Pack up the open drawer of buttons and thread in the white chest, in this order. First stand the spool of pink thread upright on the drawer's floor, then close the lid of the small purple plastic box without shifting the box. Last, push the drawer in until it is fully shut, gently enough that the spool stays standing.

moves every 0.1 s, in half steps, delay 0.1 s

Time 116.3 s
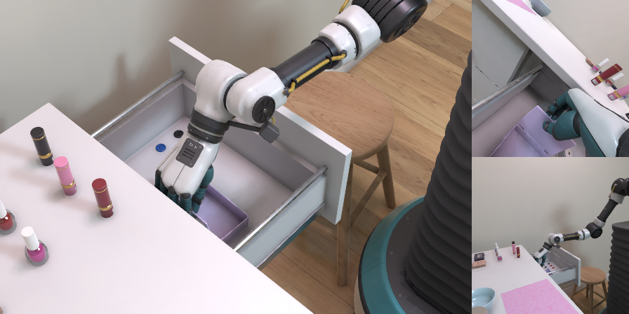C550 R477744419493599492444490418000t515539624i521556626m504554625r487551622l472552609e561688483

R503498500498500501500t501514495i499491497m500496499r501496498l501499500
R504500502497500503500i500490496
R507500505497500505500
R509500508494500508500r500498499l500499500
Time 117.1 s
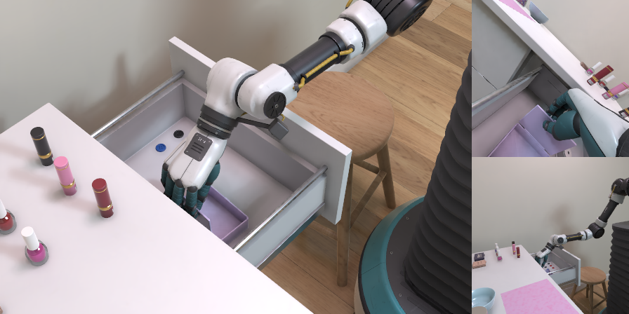C550 R479744421485598484446478419000t516540624i522555625m504553625r487550622l473551609e565690490

R526504523
R530506527
R528510529
R525512524
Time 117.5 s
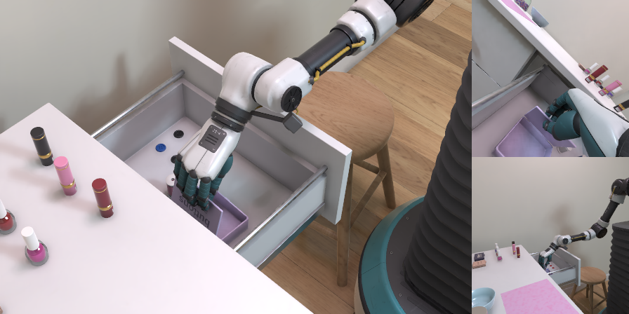C550 R483745426483597483446476419000t516539624i522555625m504552625r487549621l473551609e569691496

R517508515
hold
Ri499492498
hold
Rt500511496i499494498m501499499
Rt500504499i500498499m500499500
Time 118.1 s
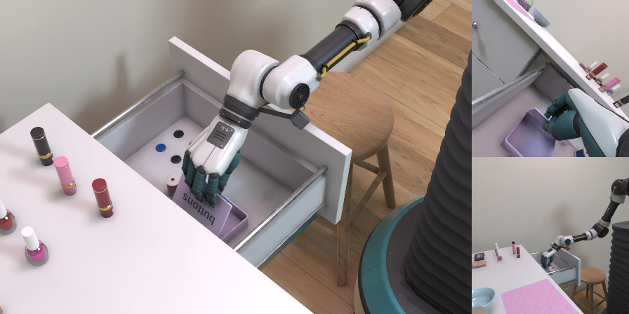C550 R486746428483597483446476419000t516539625i521554626m504552625r487549621l473551609e571691500

Rt500499500i500501499m500501500r500501500l500501500
Rt500497500i501503500m499503500r500504500l500504500
Rt500496500i500505500m500506500r500506500l499505500
Rt499495499i500507500m500507500r500508500l500510500
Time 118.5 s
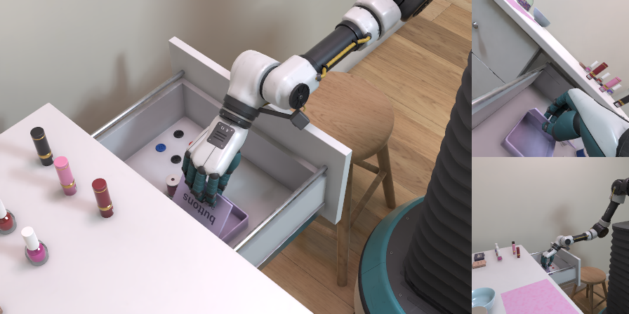C550 R486747428483597483446476419005t516536625i522557625m503554624r487551621l473553609e571691500

Rt499497500i500503500m500505501r500509501
Rm500503501l500506500
R503494500i500499500l500503500
R508480506t500501499
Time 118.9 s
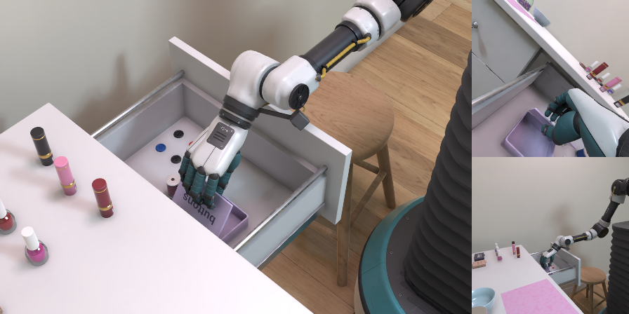C550 R486746428483597483446476419014t515532625i522561625m504561625r487560622l472562609e571691500

R512464511500502500500
R506454508500506497500
R497456503501512494500
R484464493501518494500
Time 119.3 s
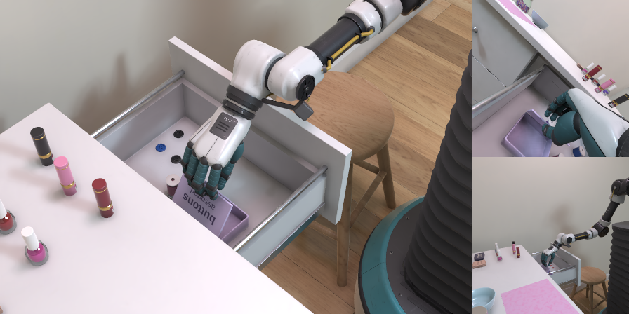C550 R487740430484597483444477421013t515533624i521561625m504561625r487561622l472564609e571690504

R473478486502522493500
R470504486504518492500
R473524489507514489500
R485536497511508488500
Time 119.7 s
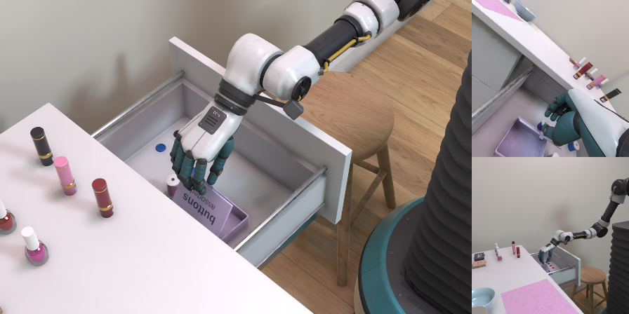C550 R482737428486598486433481428013t515533624i521561625m504561625r487561622l472564609e569690499

R497534503513502487500
R506528508513500487500
R510522510514500489500
R514520511514500489500
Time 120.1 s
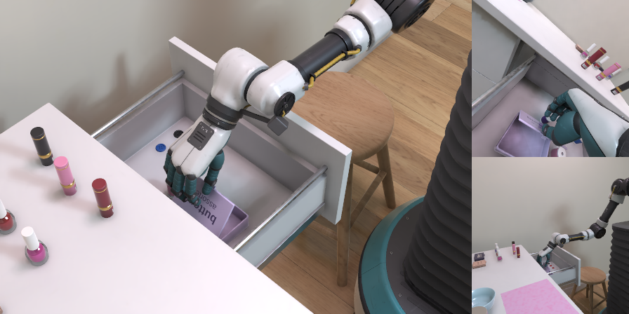C550 R481745429496600495430493429013t515533624i521561625m504561625r487561622l472564609e566690491

R514518511513500487500
R513518513513500487500
R514520514514500486500
R517522515516500487500
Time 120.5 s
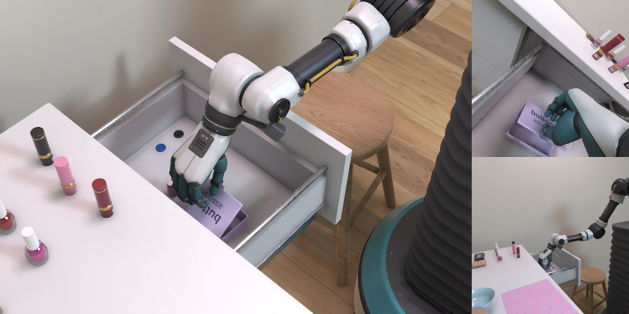C550 R483750431505600504430506429013t515533624i521561625m504561625r487561622l472564609e565690488

R517520515514500489500
R516520513513500487500
R516520513511500488500
R511520507508500494500
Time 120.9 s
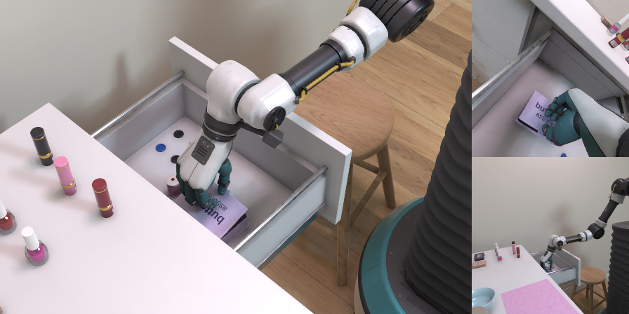C550 R487755435515598515431521431013t515533624i521561625m504561625r487561622l472564609e564689484

R505520503
R503520500
R504522502
R505526503i500504502
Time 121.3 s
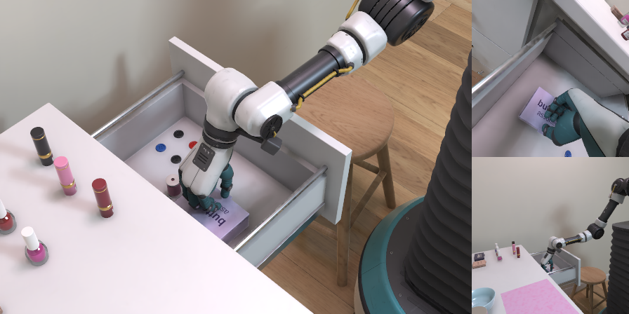C550 R487759435516597517431523431010t515533624i521557624m504558624r487561622l472564609e563689482

R507524505i500506503m500504502
R508524506i500509504m500506503
R509518508i500512504m500508503r500501500
R510496510i500514504
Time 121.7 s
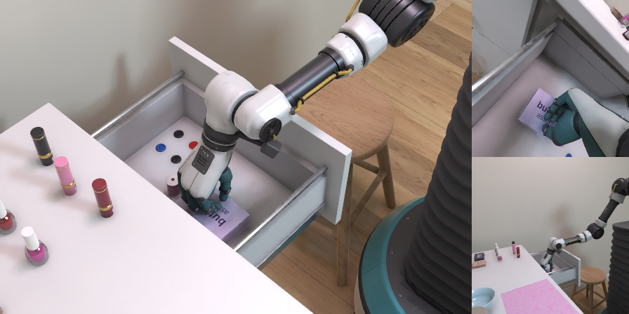C550 R487759435515597516431522431006t515533624i521553623m504556623r488560622l472564609e563689481

R510472510i500515504m500509504
R504448505i500513503m500506503
R500432500i500504500m500500501
R503438497i500495499m500496499
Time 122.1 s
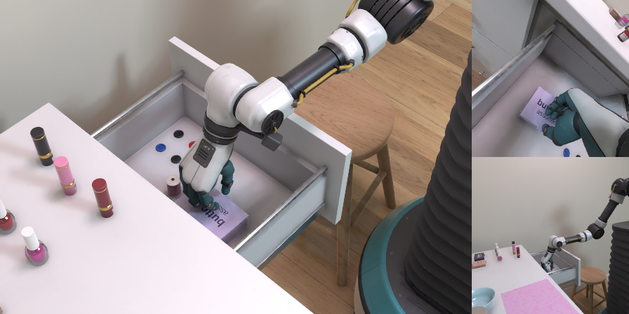C550 R488754436517597517432524431018t515533624i521567627m504565627r488561622l472564609e564689485

R504456499i500493498m500496498
R503476500
R501490502
Ri500499500
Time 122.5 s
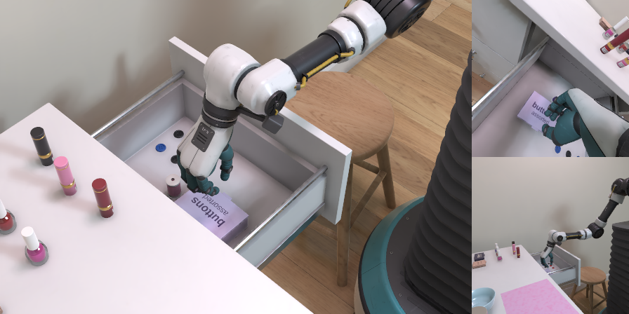C550 R488745436517597517431524431013t515533624i521561625m504561625r488561622l472564609e563689487

hold
R503492500t500493500i500507500m500507500r500507500l500507500
R506478501498504501500t500482500i500518500m500514500r500517500l500516500
R508458504497508505500m500515500l500515500
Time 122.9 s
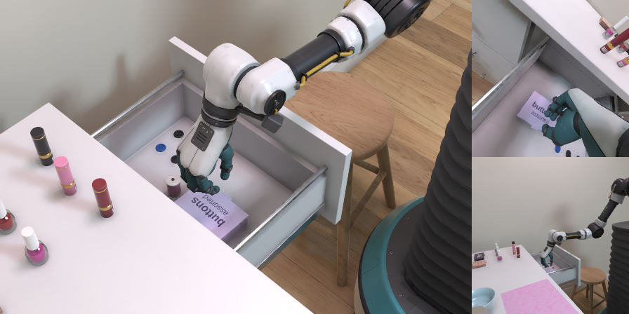C550 R488745436517597517431524431021t515529624i521565625m504565625r487566622l472568609e563689488

R512432508495516509500t500489500m500511500r500510500l500510500
R519414513494522512500r500504500
R532412523494526515500
R548422533493528516500
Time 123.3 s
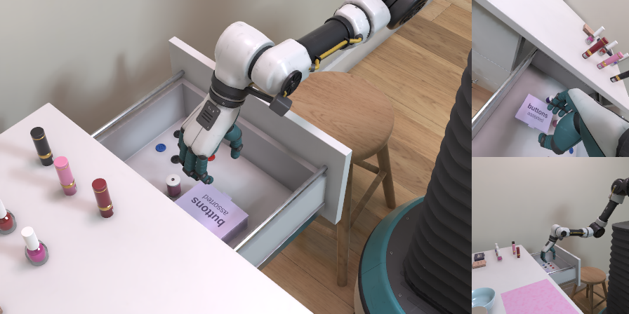C550 R490731438511599512422516440049t515514624i521579625m504579625r487579622l472581609e567689498

R563442546493530516500
R575460555493530516500
R584476558493530516500
R588486560493530516500
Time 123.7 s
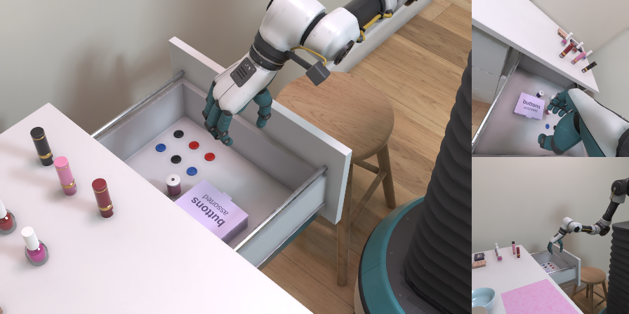C550 R501721446502600506411504455050t515514624i521579625m504579625r487580622l472581609e576689512

R590490563493530516500
R590492563493530516500
R590498563493530516500
R585510560493528516500
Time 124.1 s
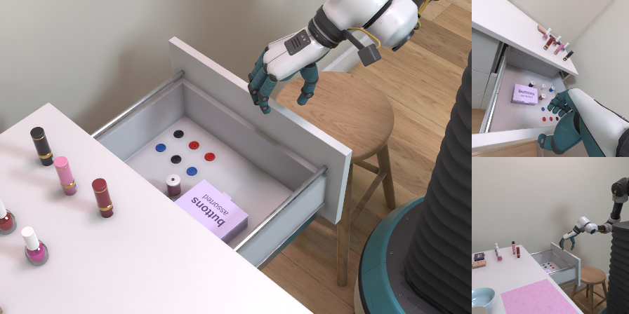C550 R519718459490600500404491475050t515514624i521579625m504579625r487580622l472581609e597687526

R566540549494518515500
R543572534496508514500
R521594519498498510500
R502596506498492507500
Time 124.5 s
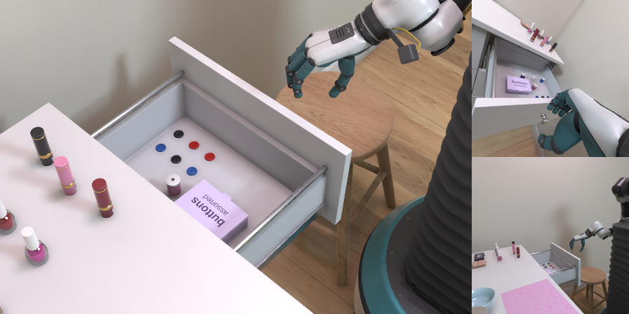C550 R533728470478598497403478489050t515514624i521579625m504579625r487580622l472581609e623680531

R494578499501490504500
R495556497500494503500
R497528497
R502510499500498500500
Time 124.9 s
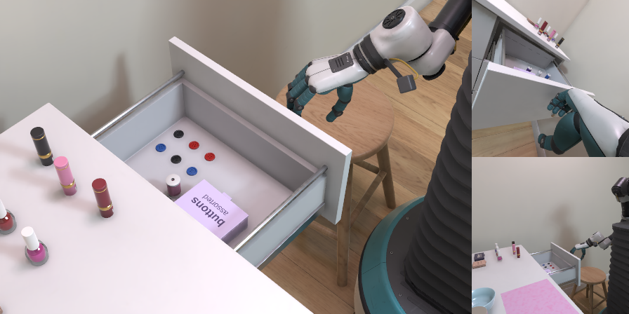C550 R532742470475597496404475485050t515514624i521579625m504579625r487580622l472581609e622681530

hold
hold
hold
hold
R497498497
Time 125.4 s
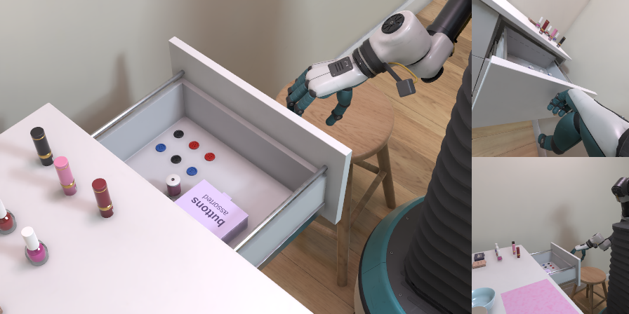C550 R532743470475597496405475484050t515514624i521579625m504579625r487580622l472581609e622681530

R496498495
hold
hold
hold
R491498486
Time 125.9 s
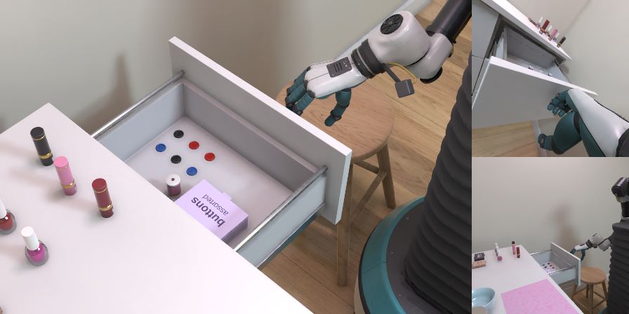C550 R531744470475597496405475484050t515514624i521579625m504579625r487580622l472581609e621681530

R481498477
R475498469500500503500
R472498469
R463498458499500506500i501503500
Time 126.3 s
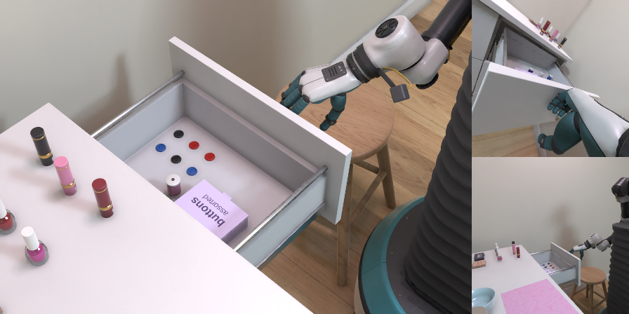C550 R528744467475597496405475484049t515514624i520576625m504579625r487580622l472581609e620684526

R450500442499500508500i502506500
R441500434499498508500i502508500
R441500434501498507500i503509500
R444500435502498509500i503511501
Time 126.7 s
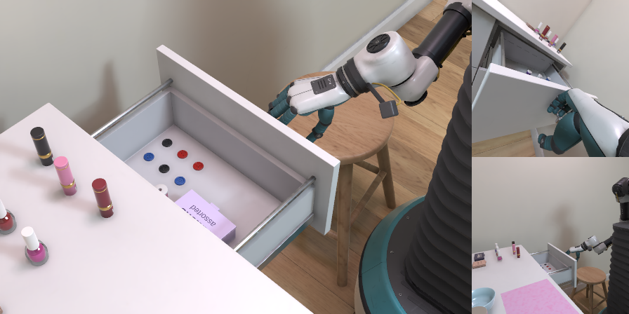C550 R521744459469595494406469486047t515514624i519573625m504579625r487580622l472581609e615690518

R444500435500498510500i503512501
R444500435500498510500i504513501
R445500436499498508500i504514500
R444500435498498510500i505514500
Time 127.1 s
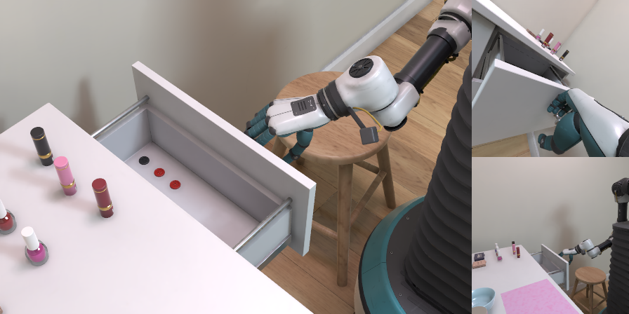C550 R510745447463593494409462486048t515514624i519574625m504579625r487580622l472581609e608695506

R444500435498496510500i505514500
R444498435499496511500i506514500
R446498433499498511500i506514499
R446498433499498511500
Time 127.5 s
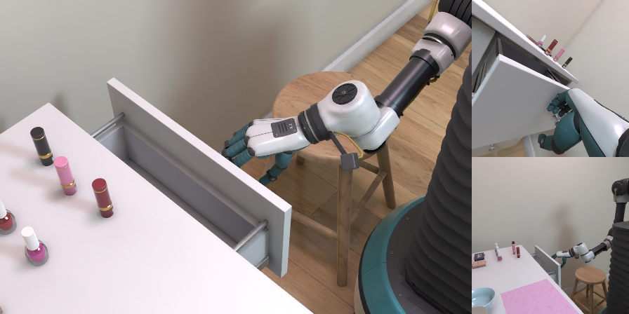C550 R499746437456590493411455486049t515514624i520577625m504579625r487580622l472581609e600697496

R446496433498496510500i505514500
R446496433500496510500i505514500
R447496435500496510500
R456494446498498507500i506515500
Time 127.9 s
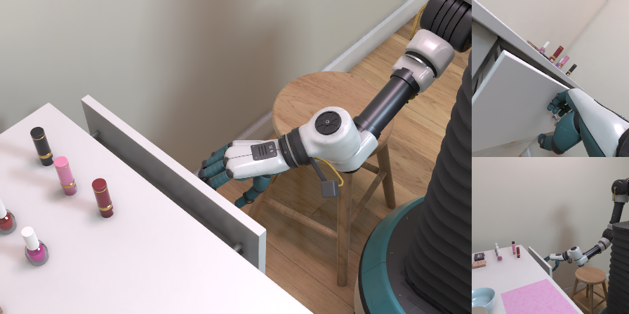C550 R489746426450586492415449487049t515514624i521578625m504579625r487580622l472581609e590697485

R467494457498496504500
R476492468
R482492471i505515500
R483492473
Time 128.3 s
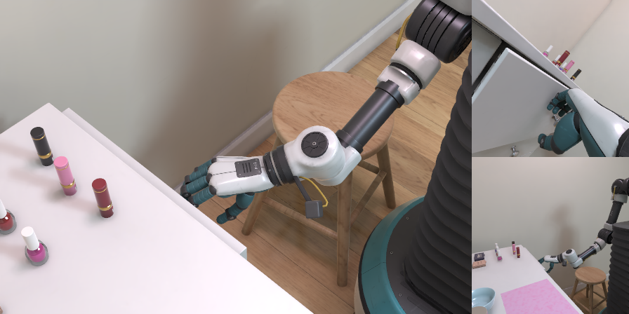C550 R482747419447584492417446487050t515514624i521579625m504579625r487580622l472581609e583696478

R482492471
R482492471i505515500
R482492471
R482490471
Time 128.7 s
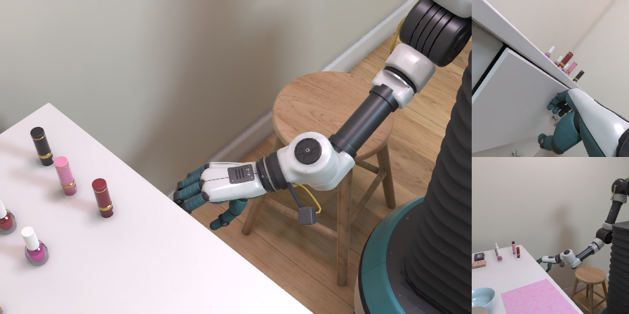C550 R479747415447584492417446487050t515514624i521580625m504579625r487580622l472581609e579695474

R480490472i504514500
R483492475
R486494480i503511499
R486496483i504512499
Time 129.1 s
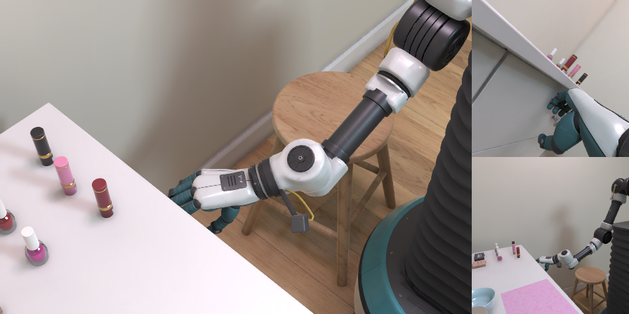C550 R477746412447584492417446487050t515514624i521580626m504579625r487580622l472581609e577693471

R487496484500498500500
hold
R493498488i505516500
R494498489t500495500i505523499m500506500r500506500l500506500
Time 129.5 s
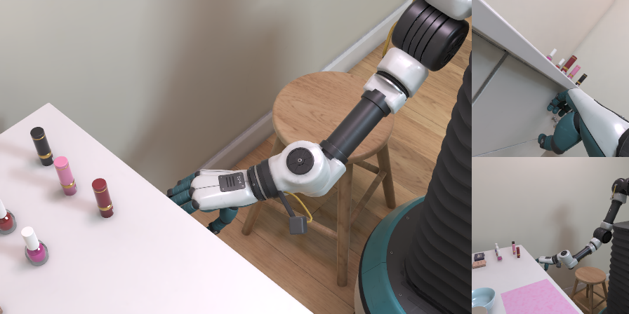C550 R476746411446584492417445488049t515514624i521577625m504579625r487580622l472581609e576693470

R503494497t500483500i506537495m500518500r500517500l500516496
R514488511t501477500i507548489m500525500r500525500l500520493
R530474530t500480499i506544488m500519500l500515494
R542466546r500510499
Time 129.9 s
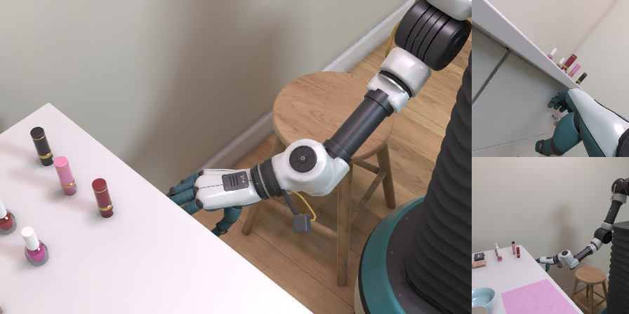C550 R479746414447584492417446487090t515494625i522597625m504601626r487602622l472600604e581695475

R553466555i504519491
R556474560i498495503
R546478547i495485509
R533484535i496485508
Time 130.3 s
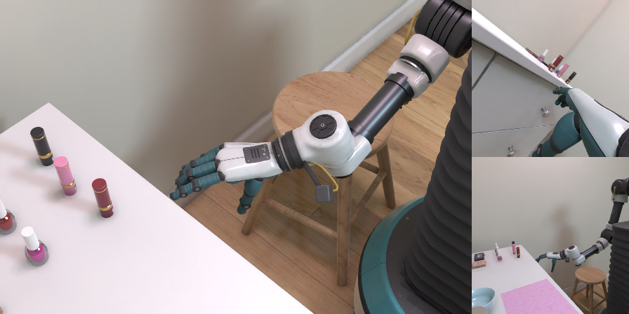C550 R487740423447584491417446487096t515488623i526622616m504606626r487607622l472603603e590697485

R518490519i497490504
Ri499495502
hold
hold
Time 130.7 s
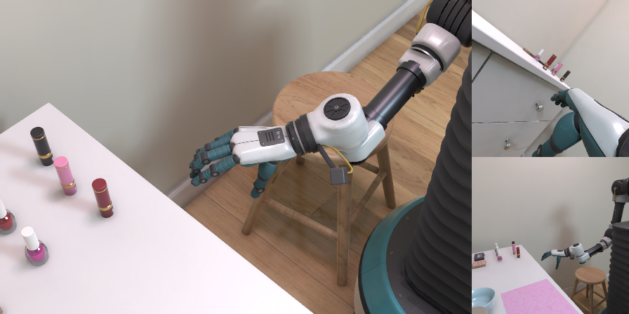C550 R492739428447584491417446487096t515488623i521606624m504606626r487607621l472603603e595698490

hold
hold
hold
hold
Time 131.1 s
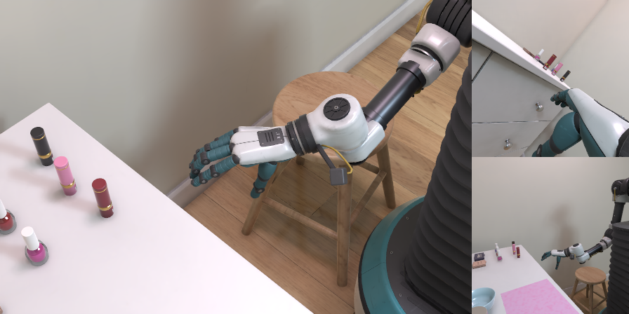C550 R492739428447584491417446487096t515488623i521606624m504606626r487607621l472603603e595698490

hold
hold
hold
hold
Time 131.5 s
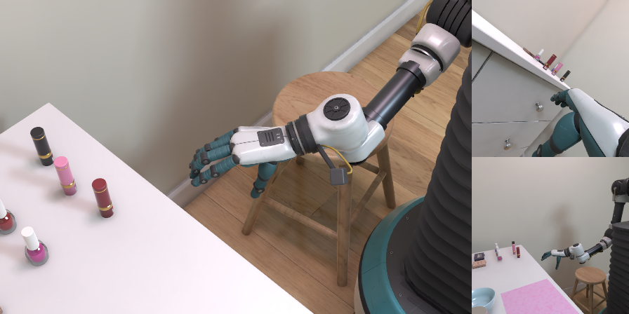C550 R492739428447584491417446487096t515488623i521606624m504606626r487607621l472603603e595698490

hold
hold
hold
hold
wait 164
done
